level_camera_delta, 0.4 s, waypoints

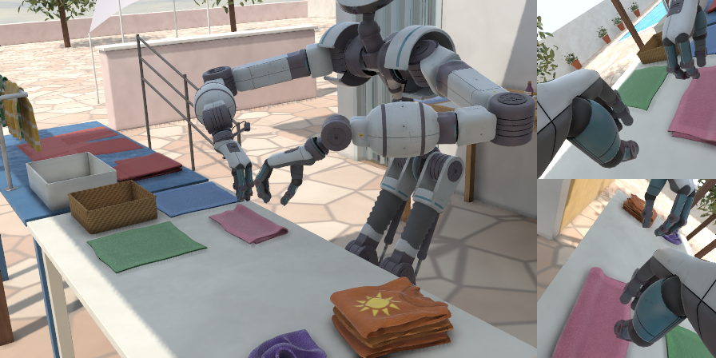R -116 638 1892, 1 100 -5, 39 -5 -92, 28, tips 21 34 154, 30 82 154, 6 82 154. L -9 580 1680, -26 96 4, 95 26 -14, 26, tips 21 -35 153, 30 -81 154, 6 -82 154. Base. Camera 747, -2 30 95, 100 5 0

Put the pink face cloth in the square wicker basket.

R516533498503487502530t500484500i500516500m500516500 L500501500500500500501t500500500i500499500m500500500 B500500500
